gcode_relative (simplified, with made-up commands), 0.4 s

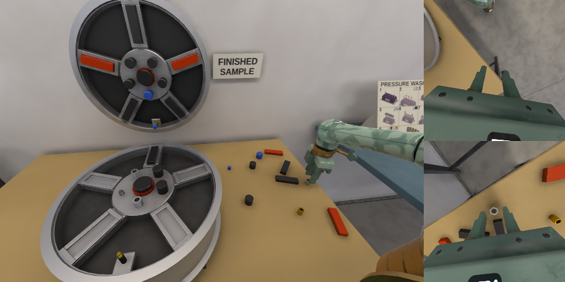R 368 -626 44, 0 0 -100, -74 68 0, 36. L 385 423 269, -1 0 -100, -28 96 0, 35. Base. Head -32 34. Camera 187 -47 526, 71 -44 -56, -52 -85 0

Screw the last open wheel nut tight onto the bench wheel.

T1 G91 G1 X0.6 Y0.0 Z-18.2
